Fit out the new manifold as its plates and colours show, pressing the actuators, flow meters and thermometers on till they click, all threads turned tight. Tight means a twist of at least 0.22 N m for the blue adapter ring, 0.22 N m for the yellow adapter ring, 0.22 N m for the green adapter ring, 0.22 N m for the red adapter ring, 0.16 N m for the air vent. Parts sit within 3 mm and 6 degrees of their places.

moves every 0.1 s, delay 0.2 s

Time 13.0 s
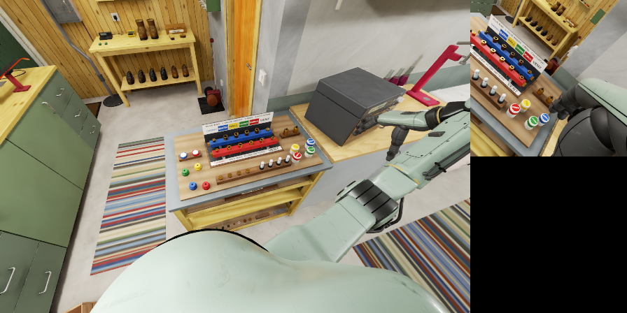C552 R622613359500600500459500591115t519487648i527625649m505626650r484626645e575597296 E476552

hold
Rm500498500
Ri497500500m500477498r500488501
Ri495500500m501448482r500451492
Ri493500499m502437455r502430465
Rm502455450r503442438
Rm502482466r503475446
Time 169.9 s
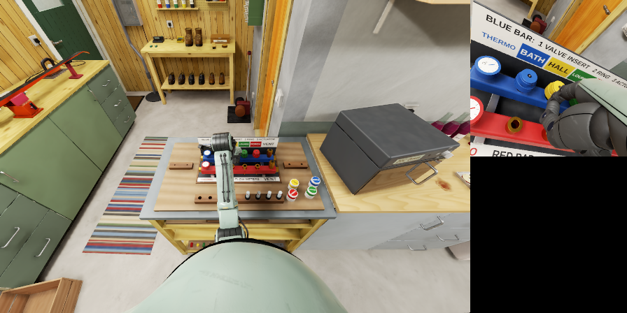C549 R487669388494598483537518591000t541593613i536628646m507548577r487545571e492653297 E507549

R511500526
R523500518i500506498
R529500504i498507498
R529499491i497504499
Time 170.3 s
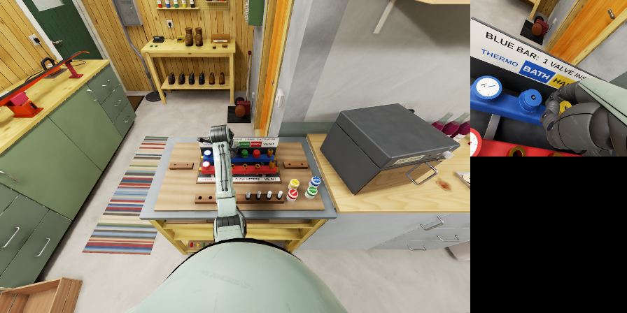C549 R489669398494598483535518592000t541593613i540631645m507548577r487545571e494648303 E507549

R520499479i495499501
R508500473i496497501
R493501474i498496502
R480501480i500495502
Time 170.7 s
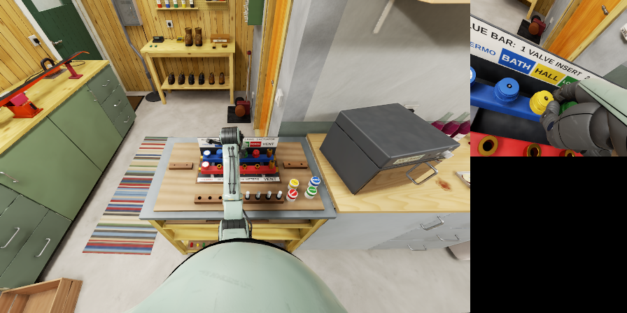C549 R496669392493598484536517592000t541593613i536638643m507548577r487545571e496652298 E507549

R474501493i501494503
R472501506i502494503
R478502519i504498501
R491501527i504499500
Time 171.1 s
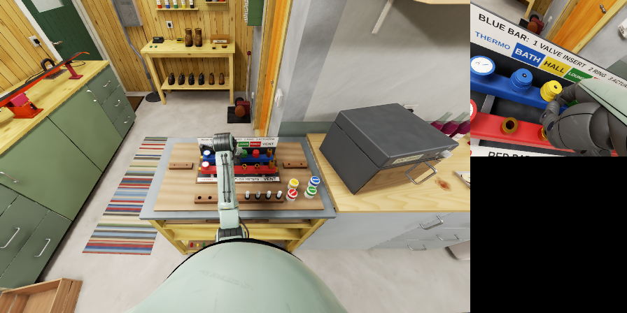C549 R487669388494599484537517591000t541593613i532629647m507548577r487545571e492653296 E507549

R507500527i504500499
R521500521i504502499
R528499508i502505498
R531499495i500506498
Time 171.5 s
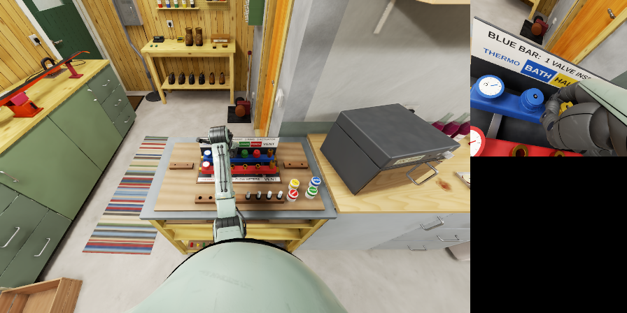C549 R488669398494598483535518592000t541593613i541624648m507548577r487545571e493648303 E507549

R525499482i495504498
R514499472i493498501
R497499471i496497501
R483500476i498497502
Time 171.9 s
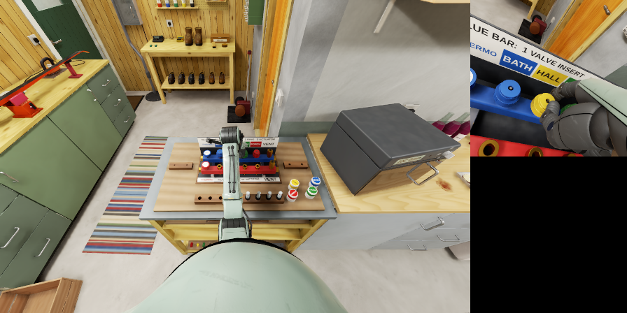C549 R496669392493598484536518592000t541593613i538639642m507548577r487545571e496651298 E507549

R474501489i500496502
R471501503i502495502
R475501516i505494502
R486502526i504499501
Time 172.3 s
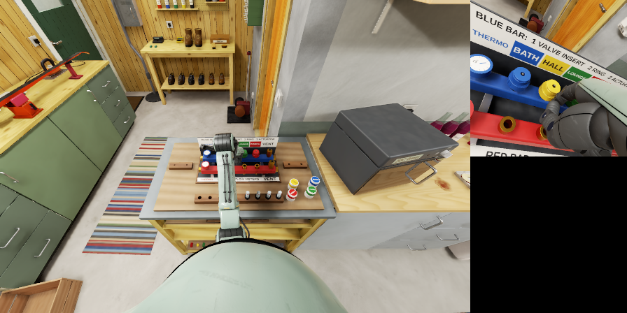C549 R488669388494599484538517591000t541593613i531630646m507548577r487545571e492653296 E507549

R502501528i505501500
R517500523i504504499
R527499511i503505499
R531499499i500506498
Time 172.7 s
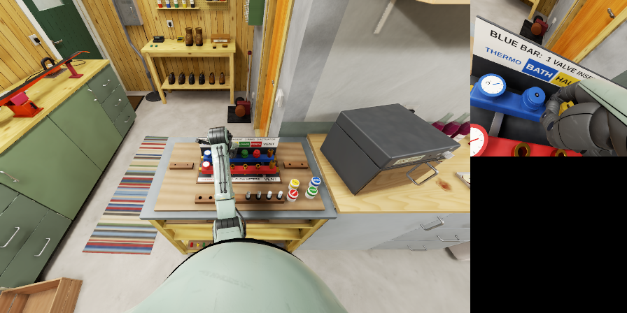C549 R487669397494598483536518592000t541593613i540625647m507548577r487545571e493649302 E507549

R527500486i498503499
R517500474i497498501
R502499468i496494502
R490499468i495492503
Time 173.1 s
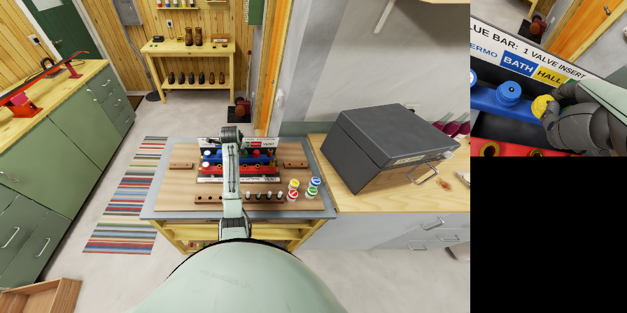C549 R497670393494598484536518592000t541593613i541640642m507548577r487545571e496651299 E507549

R489500480
R495501493i499496502
Ri500499501
Ri501500500
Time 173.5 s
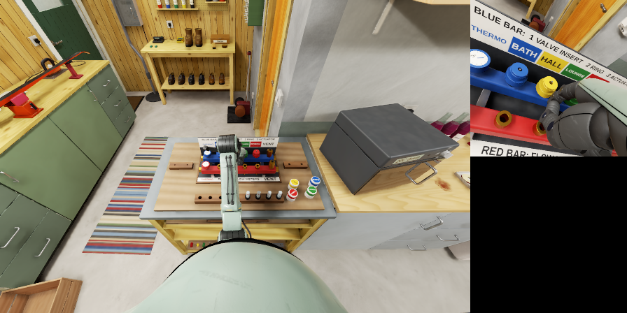C549 R494669385494599484537517592000t541593613i536632645m507548577r487545571e496655293 E507549

hold
R501499499
R493500503
R478501510
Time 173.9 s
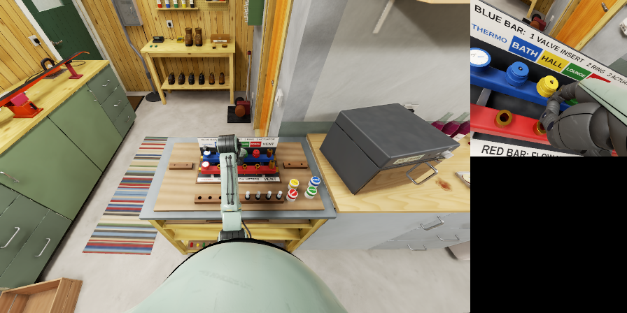C549 R494669385494598484536517592000t541593613i537631645m507548577r487545571e496654293 E507549

R474501518
R482500526
R496500531
R509500532i501507498
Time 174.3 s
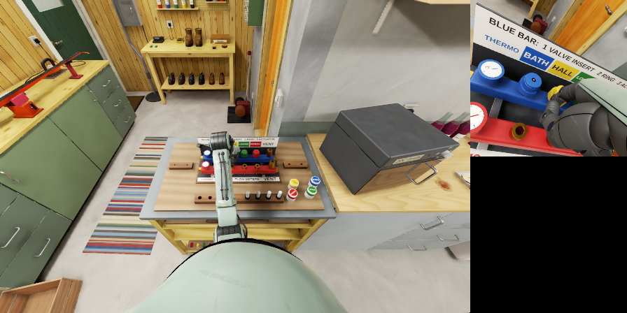C549 R486670392494598483536518591000t541593613i536624647m507548577r487545571e492651299 E507549

R522500521i500508497
R532499504i499505498
R532499487i499501500
R522499473
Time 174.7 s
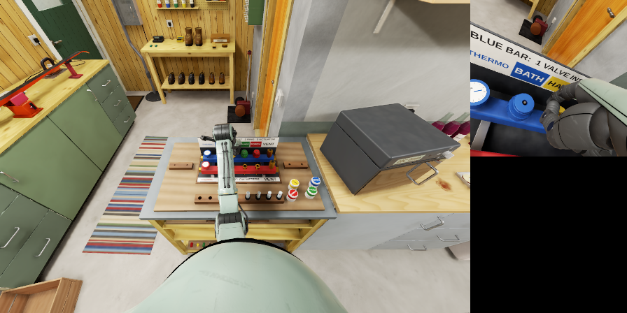C549 R493670400494598483536518591000t541593613i538633644m507548577r487545571e495648304 E507549

R505500467
R488501469
R483501478
R490500490
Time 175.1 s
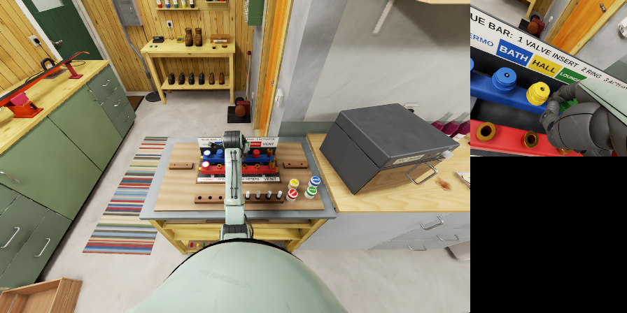C549 R496670388493599484536517592000t541593613i537632645m507548577r487545571e496654295 E507549

hold
R501500501
hold
hold
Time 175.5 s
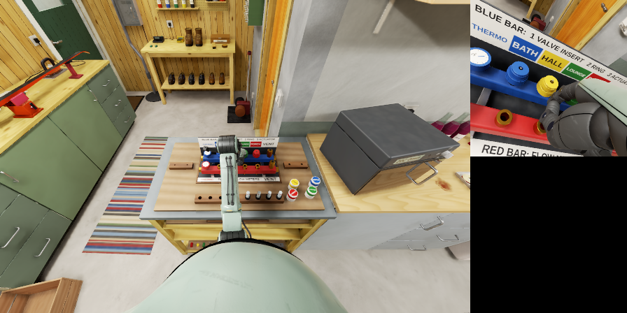C549 R494670385494598484536517592000t541593613i537632645m507548577r487545571e495655293 E507549

hold
R499500501
hold
hold
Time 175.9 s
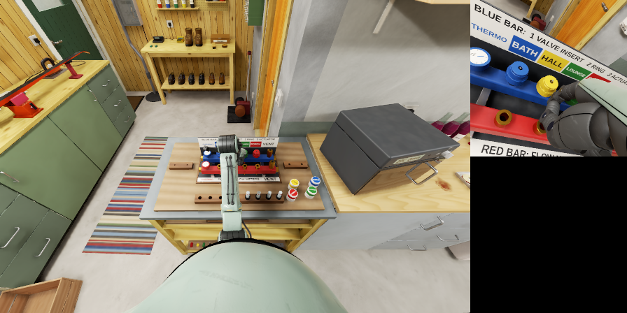C549 R494670385494598484536518591000t541593613i537632645m507548577r487545571e496654293 E507549

hold
R490499498
R479499496
R471498497
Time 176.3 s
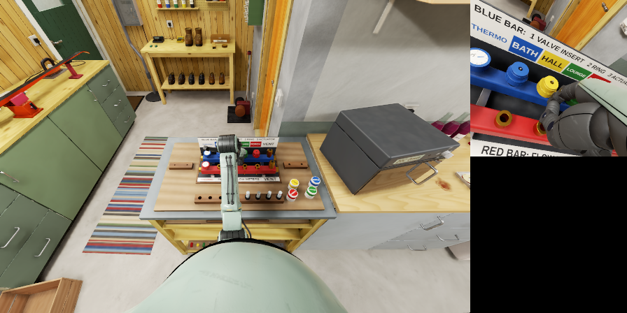C549 R492670385494598484536518591000t541593613i537632645m507548577r487545571e495654293 E507549

R466498499
R466498502
R469499504
R472499510
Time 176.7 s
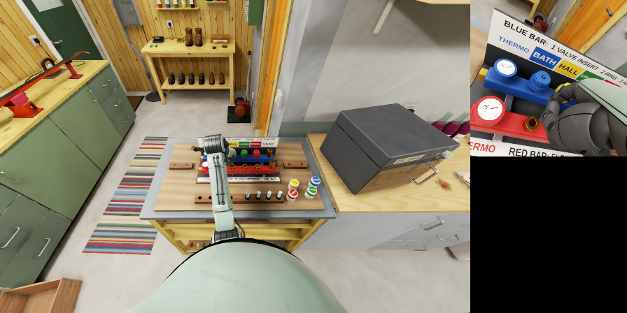C549 R479669385494598484537517591000t541593613i537632645m507548577r487545571e489654294 E507549

R476499517
R485500523
R496500528i502504498
R511500526
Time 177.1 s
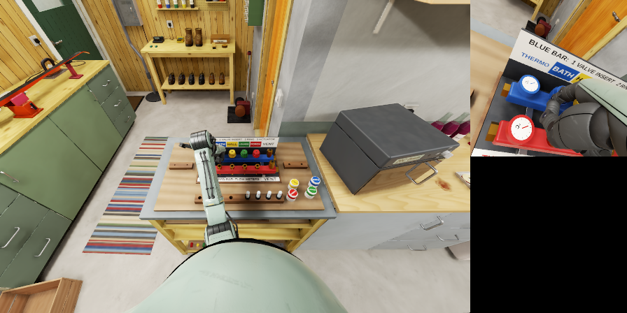C549 R468669391494598483536518591000t541593613i536627647m507548577r487545571e485650300 E507549

R523500518i500506498
R528500504i499505498
R528500491i497503499
R519500479
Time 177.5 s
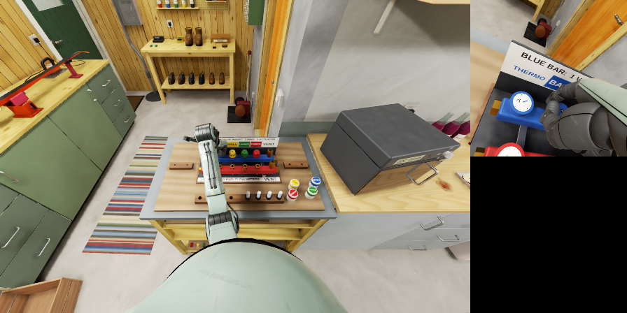C549 R475669398494598483536518592000t541593613i540635644m507548577r487545571e487647304 E507549

R508500473i497498501
R493500474
R480500480i500495502
R473501492i502494503
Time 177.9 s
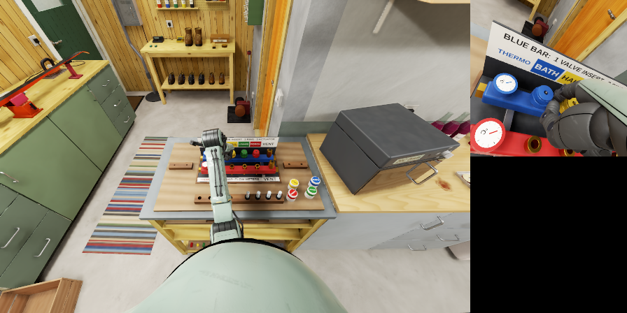C549 R479669389493599484537517591000t541593613i534639642m507548577r487545571e489652297 E507549

R471501506i506494503
R477502519i509496502
R490502528i505500500
R507501527i503501499
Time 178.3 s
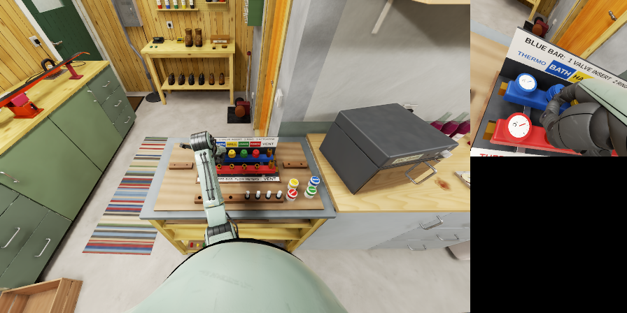C549 R469669391494599484537517591000t541593613i536628647m507548577r487545571e485650299 E507549

R520499519i501503499
R527499507i499504499
R529499495i498504498
R522500482i496501500
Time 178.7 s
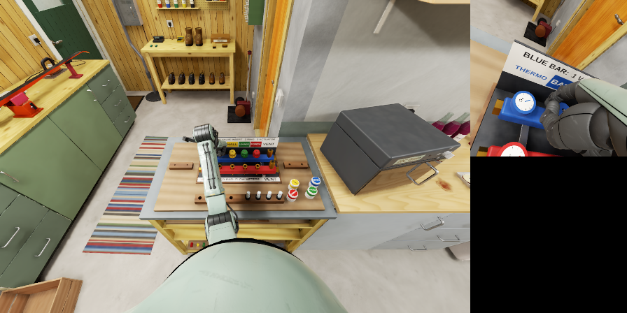C549 R474669399494598483536518592000t541593613i542633645m507548577r487545571e487647304 E507549

R512500473i495497501
R498500472i496495502
R484500477i498492503
R474501489i501493503
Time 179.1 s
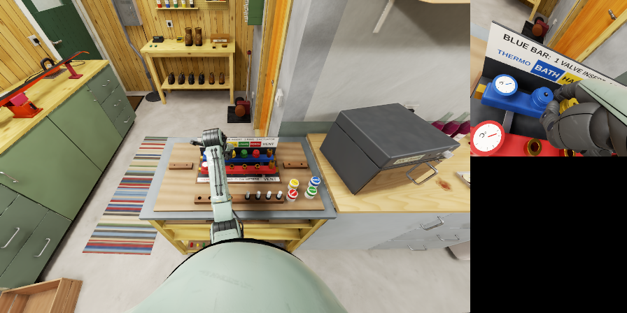C549 R479669390493599484537517591000t541593613i535638643m507548577r487545571e489652297 E507549

R470501502i501493503
R475502515i507496501
R487502525i504500500
R503500526i504502499
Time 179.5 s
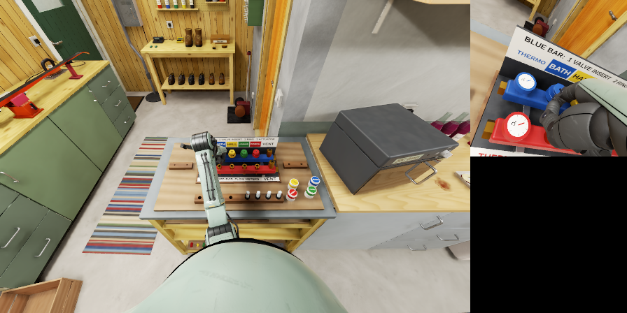C549 R469669390494599484537517591000t541593613i534626647m507548577r487545571e485651299 E507549

R517499522i503503499
R526499511i501504499
R530500499i499505498
R525500485i498502499
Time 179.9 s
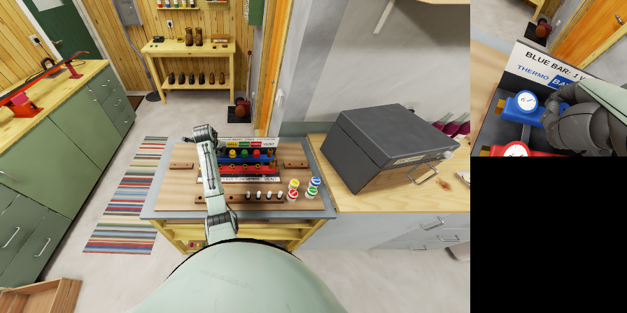C549 R473669399494598483535518592000t541593613i542630645m507548577r487545571e487647304 E507549

R516500474i497498501
R502500468i496498501
R491500467i497496502
R489500479i499495503
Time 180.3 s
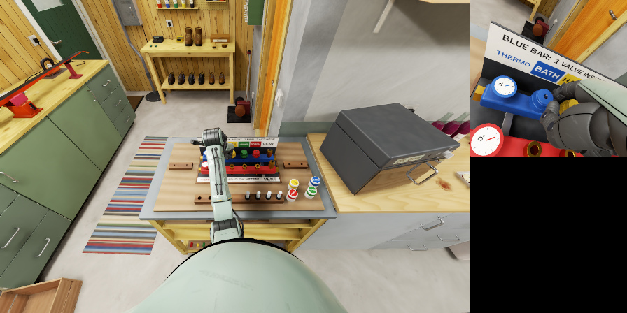C549 R480669390493599484537517591000t541593613i537638642m507548577r487545571e489652297 E507549

R494500492i500493503
Ri500496502
Ri501499500
R501500500
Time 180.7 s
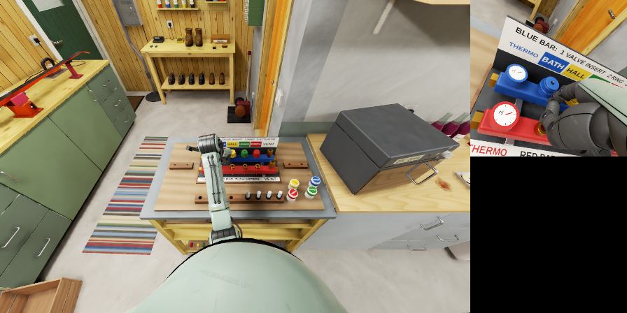C549 R477669385494599484536517592000t541593613i536631646m507548577r487545571e489654294 E507549

R501500499
R493500502
R479500508
R475500515
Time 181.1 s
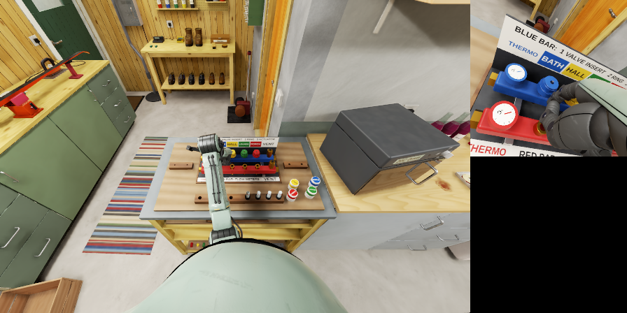C549 R476670386494598484536518591000t541593613i537632645m507548577r487545571e488653295 E507549

R480500523
R493500527
R509500527
R522500518i500507498
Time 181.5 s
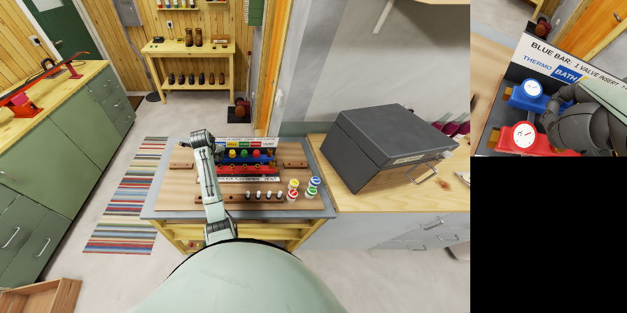C549 R469670394494598483536518591000t541593613i538627647m507548577r487545571e485649302 E507549

R529500504i499507498
R528500490i497503499
R519500478i496500500
R506500471i496496502
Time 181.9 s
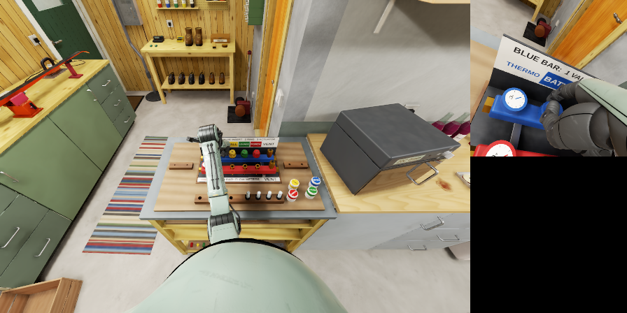C549 R478670397494598483536518592000t541593613i540638643m507548577r487545571e488649302 E507549

R495501470
R490501477i500493503
R493501489
R498500498i501497501
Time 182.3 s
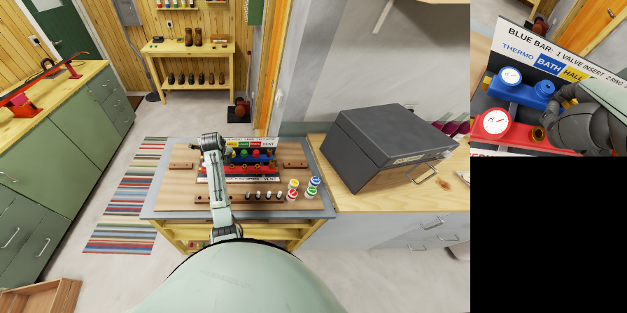C549 R478670386494599484536517592000t541593613i535634645m507548577r487545571e489653294 E507549

R501500500i501499500
hold
R500495499
R500486500
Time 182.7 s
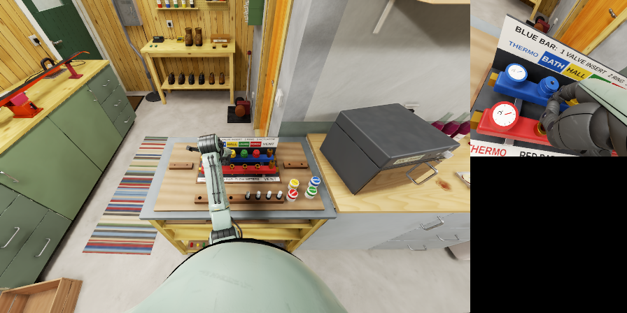C549 R477670385494598484536517592000t541593613i537632645m507548577r487545571e489654294 E507549

R499481501
R499481501
R499486500
R500493500
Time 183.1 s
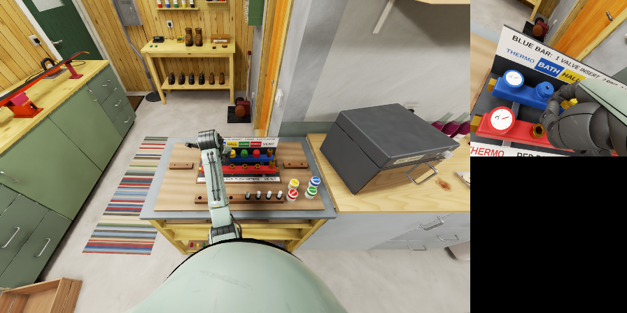C549 R477663385494598484536517591000t541593613i537632645m507548577r487545571e488652297 E507549

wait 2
R500500500
hold
Rt500498503m500500501
Rt498481520i498498502m500498515
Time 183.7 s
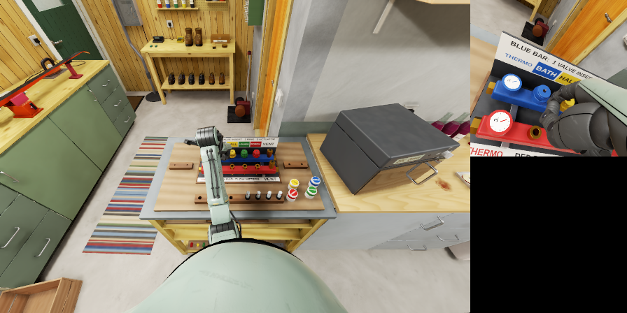C549 R477661385494598484536518591000t541593613i537632645m507548577r487545571e488651298 E507549

Rt492450535i496496503m499512547r500501503
Rt484421532i495493504m500550566r500502505
Rt483417514i496495503m501575552r500502505
Rt486443499m502563522r500502505
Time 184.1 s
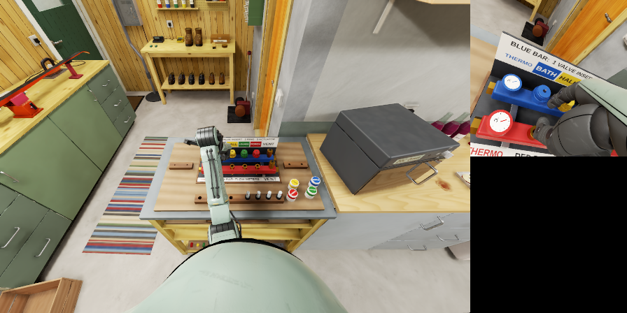C549 R477661385494598484536518592031t534545649i533628648m506561628r487546574e488651298 E507549

Rt492471495m502532502r500502504
Rm500510499r500501503
Rm500503500
hold
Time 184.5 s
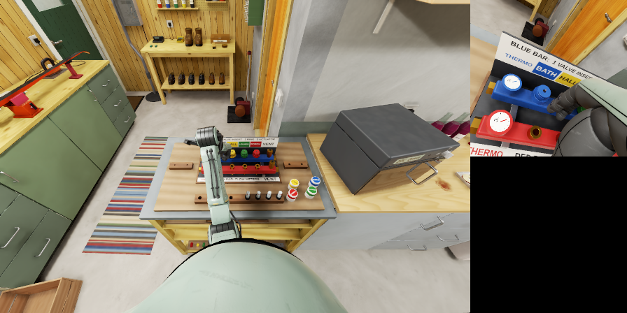C549 R477661385494598484536518592115t520488648i531623650m508624650r487548579e488651298 E507549

R500499502502497500500t500503501i500497500m500495500
R500496506504493500500t500507501i500494500m500492500
R500494512507486501500t500510501i500492500m500489500
R500491518511480502500t500510500i500493499m500490500
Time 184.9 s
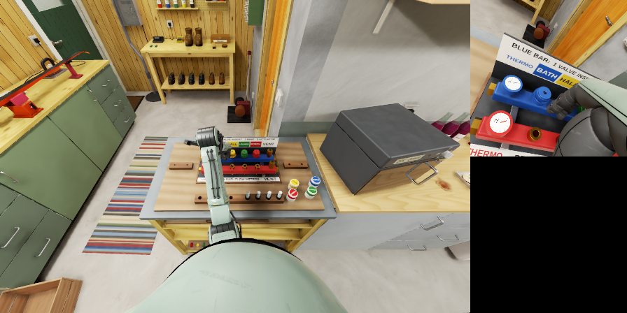C549 R477660387495599486532515594110t519490648i530619651m508621650r487548580e488651298 E507549

R501489522514475502500t500510500i500492499m500489500
R502487524516471502500t500510500i500491500m500489500
R502489526517469502500t500510500i500490500m500489500
R502492527517469502500t500511500i500490500m500490500
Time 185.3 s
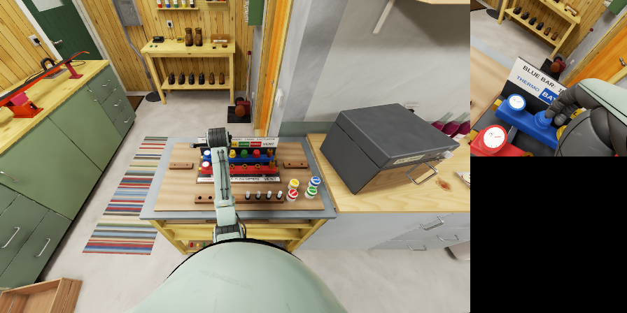C549 R477656397495600503495497600084t519504649i530607650m508606650r487548580e493652297 E507549

R502499525516472503500t500511500i500490500m500490500
R502508521514476503500t500510500i500490500m500489500
R502515515510483502500t500510500i500495500m500495500
R501517509506490501500t500502500i500495500m500496500
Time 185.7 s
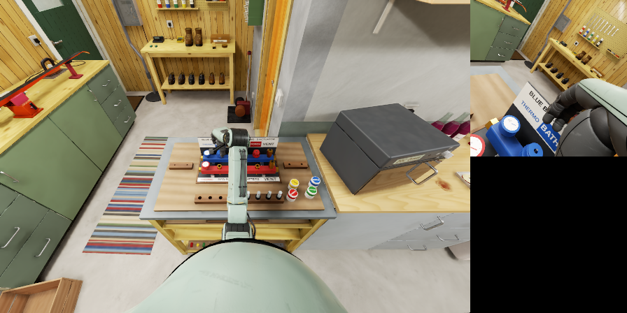C549 R477656408487597522455475586057t519517649i530594650m508593650r487548580e500652298 E507549

R500514505503495501500t500502500i500496500
Ri500498500
Rt500507499i500497499m500496499r500500498
R500500499501500500500t500502500i500499500m500499500r500501500
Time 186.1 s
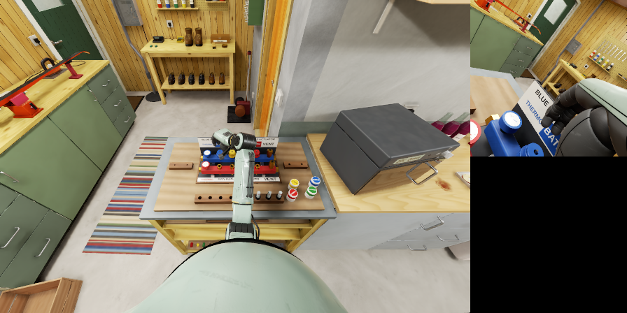C549 R478661411483595525447470579049t519521649i530589650m508589650r487548580e502652298 E507549

Rr500500501
R500500500m500502500r500500501
R500503500
R500509500
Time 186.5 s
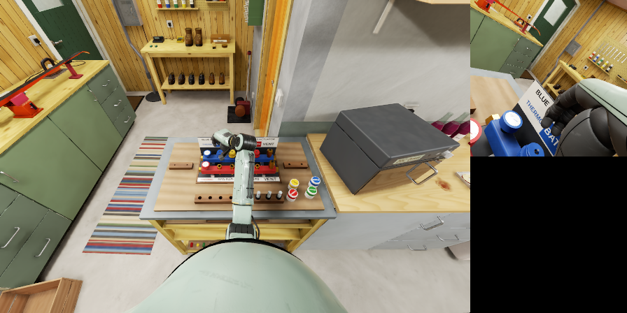C549 R478661411483595526447469579045t519524649i530588650m508588650r487548580e502652297 E507549

R500514500
R500516500
R500515500
R500511500
